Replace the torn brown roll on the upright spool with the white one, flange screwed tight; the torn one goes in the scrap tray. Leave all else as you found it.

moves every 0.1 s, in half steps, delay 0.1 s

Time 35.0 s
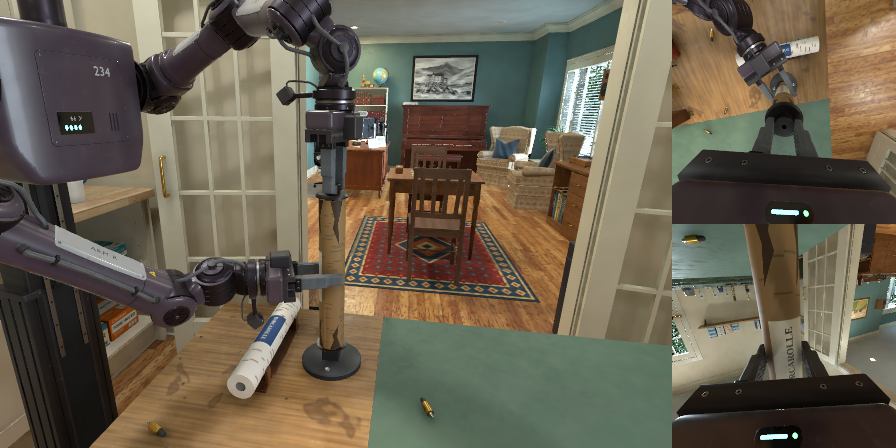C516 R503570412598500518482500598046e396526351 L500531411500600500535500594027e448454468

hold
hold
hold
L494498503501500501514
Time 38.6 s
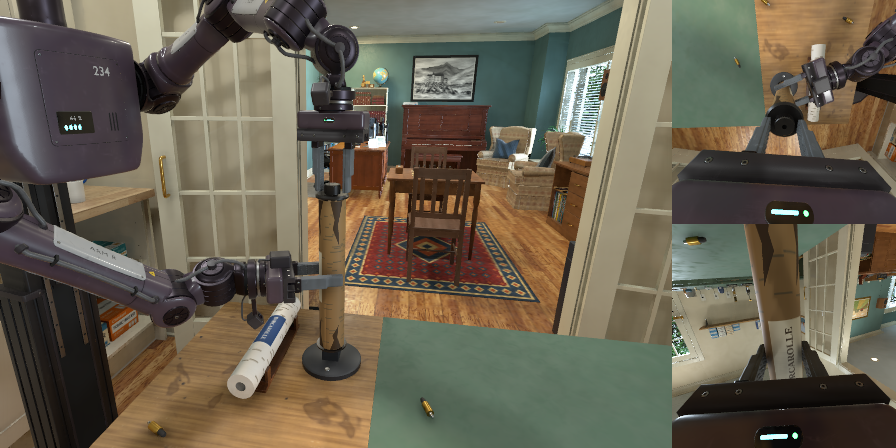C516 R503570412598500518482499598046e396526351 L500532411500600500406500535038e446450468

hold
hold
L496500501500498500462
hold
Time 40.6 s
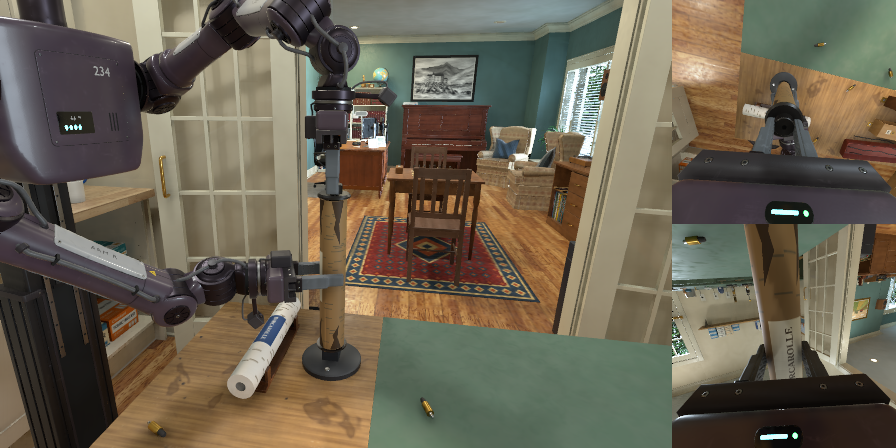C516 R503570412598500518482500598046e396526351 L499531411500600500506500400026e448454468

L497498506501392499500e497506489
L497498506501392499500e497506489
L497498506500392500500e499506487
L497498506501390501500e497508486
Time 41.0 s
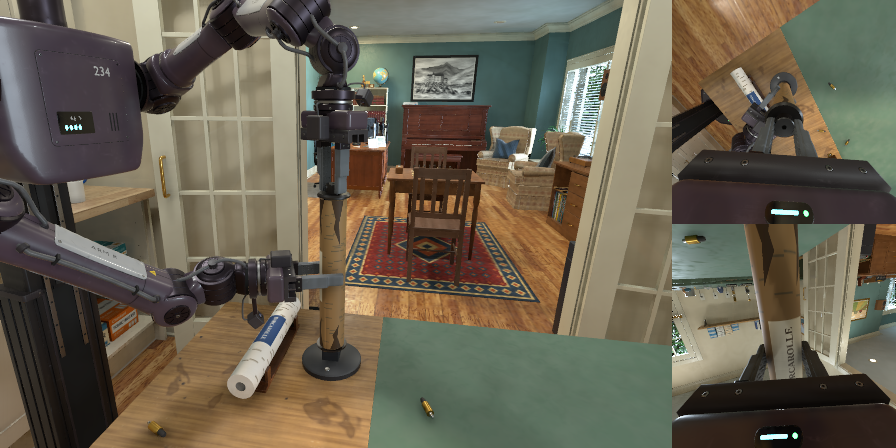C516 R503570412598500518482500598046e396526351 L499531411500600499578499438026e448454469

L497498506503390500500e496508484
L496498504503392500500e494508489
L494498506500392500500e497504486
L494498506500392500500e499506487
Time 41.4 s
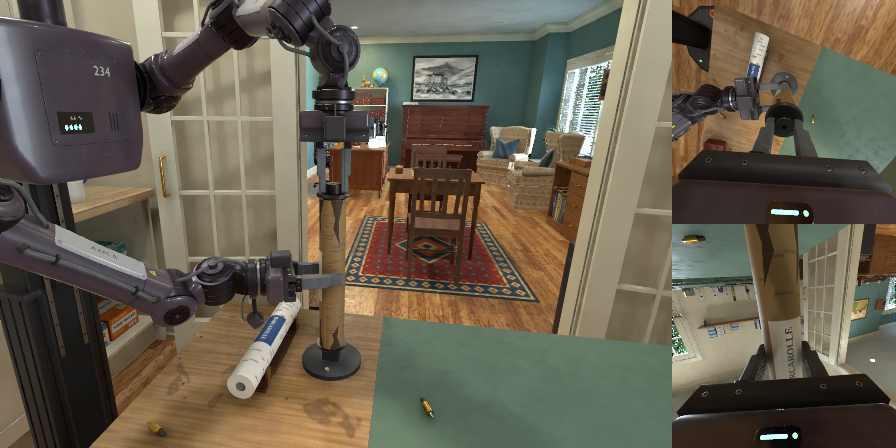C516 R503570412598500519481500598046e396526351 L500531411500600500596500527026e448454468

L496498507501392501500e497508486
L496498507501392501500e497508486
L494498506500392500500e500506492
L493498504500390500500e503514489
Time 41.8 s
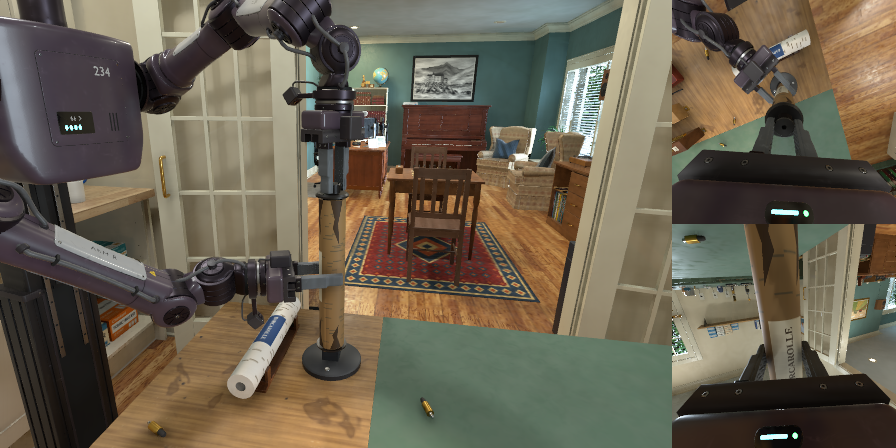C516 R503570412598500519481500598046e396526351 L500531411500600500554500584026e448454468

L494498503500416500500e503518486
L496498504500462500500
L496498504500490500500
R499498499
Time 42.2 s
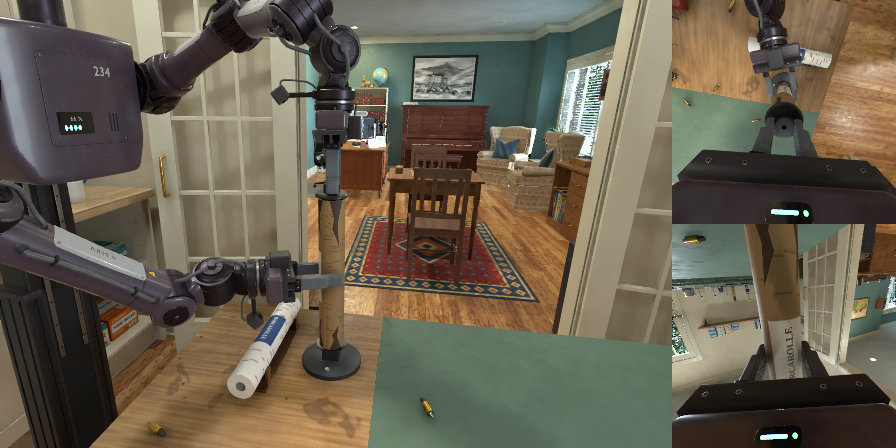C516 R503570412598500518482500598046e396526351 L500531411500600500508500600026e449455468

hold
L494498503500500500514
L494498503500500500512
hold
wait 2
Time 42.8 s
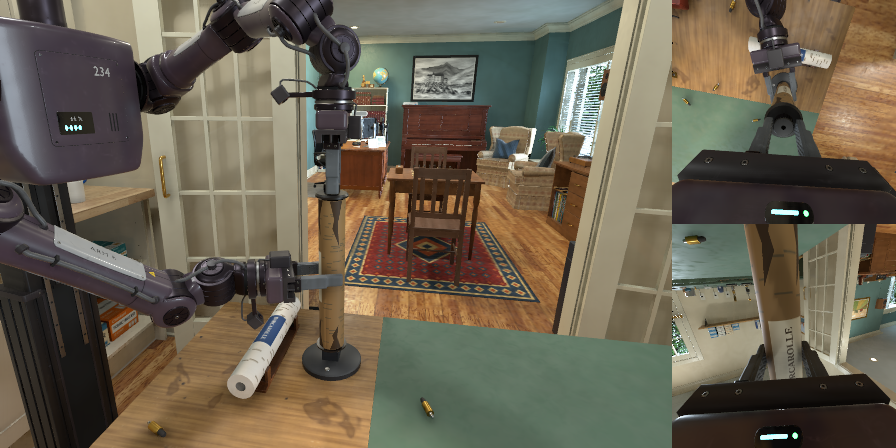C516 R503570412598500518482499598046e396526351 L500531411500600500508500600038e449455468

hold
L497500503500526500500
L497500503500570500500
L494498503500598500500
